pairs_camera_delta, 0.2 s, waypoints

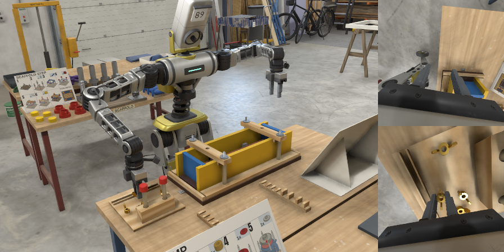R -198 264 1362, 5 92 39, 50 32 -81, 20. L 451 -168 1822, 5 92 39, 45 32 -83, 50. Base. Camera 1604, -5 -92 -39

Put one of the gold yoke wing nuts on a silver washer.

R: position x=+17 y=-39 z=+4 rotation rx=-0.1 ry=-1.4 rz=-0.6 grip=-20 | L: position x=+0 y=+0 z=+0 | base forward=+0 left=+0 turn_left=+0.0
